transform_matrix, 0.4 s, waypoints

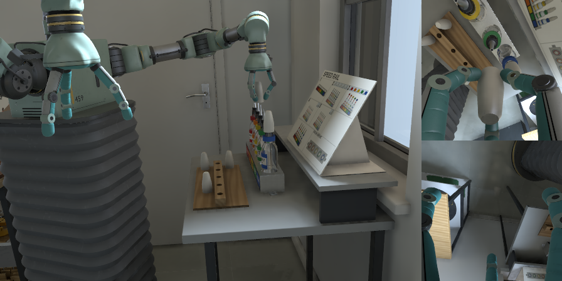R 378 -358 400, 0 0 -100, 0 100 0, 142, tips 0 -82 147, 71 41 147, -71 41 147. L 549 349 322, 0 0 -100, 97 25 -1, 31, tips 0 22 146, 21 -12 146, -20 -12 146. Base. Camera 828 -875 516, -35 90 -27, 94 34 -7
right matrix: -1.000 0.000 -0.001 0.378 0.000 1.000 0.002 -0.358 0.001 0.002 -1.000 0.400; gripper: 0.142; thumb: 0.000 -0.082 0.147; index: 0.071 0.041 0.147; middle: -0.071 0.041 0.147
left matrix: -0.253 0.967 -0.004 0.549 0.967 0.253 -0.005 0.349 -0.003 -0.005 -1.000 0.322; gripper: 0.031; thumb: 0.000 0.022 0.146; index: 0.021 -0.012 0.146; middle: -0.020 -0.012 0.146
base: 0.000 0.000 0.000

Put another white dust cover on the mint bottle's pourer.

left matrix: -0.253 0.968 -0.002 0.555 0.968 0.253 0.001 0.382 0.002 -0.002 -1.000 0.300; gripper: 0.015; thumb: 0.000 0.014 0.143; index: 0.011 -0.007 0.142; middle: -0.010 -0.006 0.142
